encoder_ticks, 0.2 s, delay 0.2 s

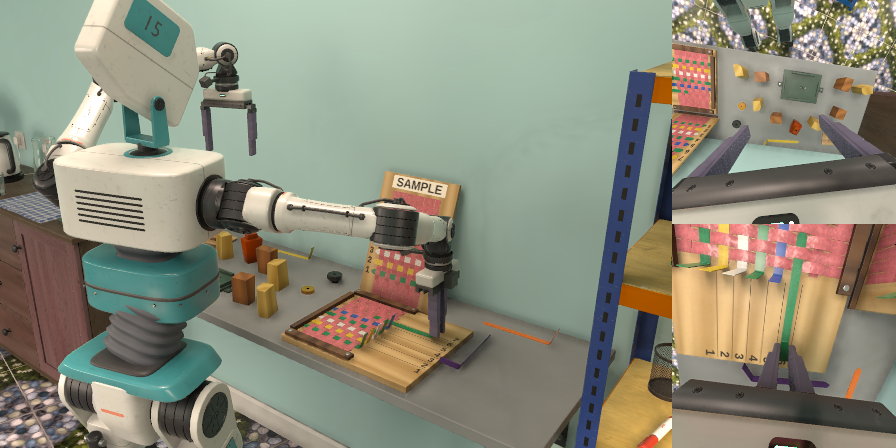R joints 56 90 -76 90 -92 71 -73, 350 -581 48, 0 -4 -100, 96 -28 1, 15. L joints 132 8 -115 60 -46 98 -134, 504 65 407, 0 0 -100, 0 100 0, 128. Torso joints 388. Base. Camera -1012 -879 816, 87 36 -34, 38 -92 -1
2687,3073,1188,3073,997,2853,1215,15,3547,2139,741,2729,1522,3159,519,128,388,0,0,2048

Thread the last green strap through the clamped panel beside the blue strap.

2689,3021,1208,3162,957,2887,1357,10,3547,2139,741,2729,1522,3158,518,128,388,0,0,2048
